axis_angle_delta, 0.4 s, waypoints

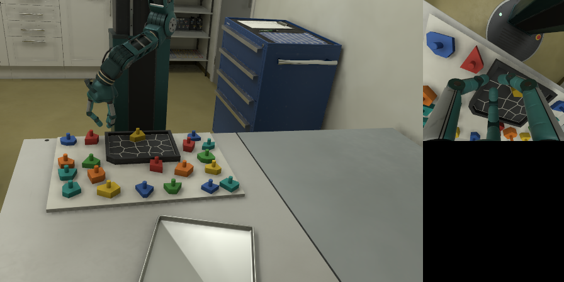R 192 -186 89, -4 8 -100, 10 99 8, 21, tips 0 -19 153, 16 9 152, -16 9 152. Base. Camera 1450 -353 691, -81 37 -46, 37 92 10

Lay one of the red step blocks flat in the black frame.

position: -0.7 -4.5 -0.4; rotation: -0.16 -0.14 0.98 19.0; gripper: 2.1; thumb: 0.0 0.0 0.0; index: 0.0 0.0 0.0; middle: 0.0 0.0 0.0
